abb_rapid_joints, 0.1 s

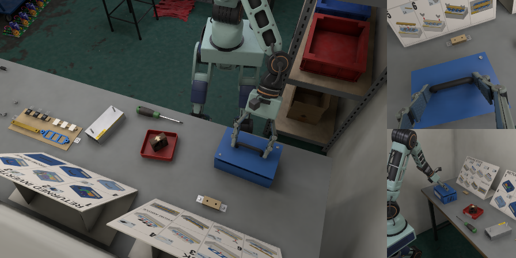R joints 12 25 44 121 -80 39 -75, 548 134 108, 56 -14 -82, -24 -97 0, 94. Torso joints 279. Base. Camera 976 63 875, -52 -14 -84, -18 98 -5
MoveAbsJ [12.0,24.8,43.8,121.1,-79.7,38.5,-75.3], vmax, fine, tool0;
g_MoveTo 94.0;
Set_torso [279.4];
Set_base [0.0,0.0,0.0];

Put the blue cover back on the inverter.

MoveAbsJ [11.7,25.1,43.7,121.0,-80.0,38.6,-75.0], vmax, fine, tool0;
g_MoveTo 84.8;
Set_base [-0.1,-0.2,0.0];
